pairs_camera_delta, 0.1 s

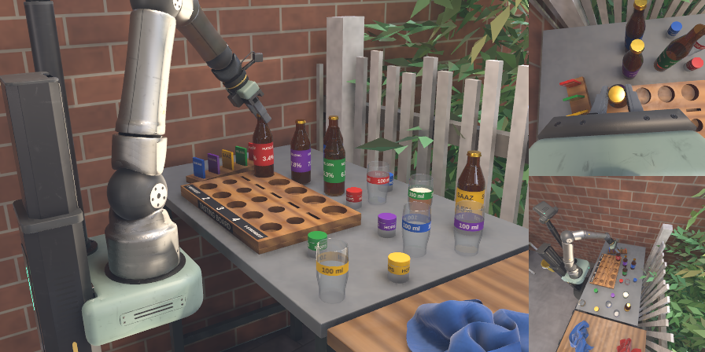R -5 -167 1521, 53 67 52, 50 25 -83, 30. Base. Camera 522, -3 -95 -32

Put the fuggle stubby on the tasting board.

position x=+0 y=+4 z=+1 rotation rx=+0.0 ry=+0.0 rz=-0.1 grip=-10
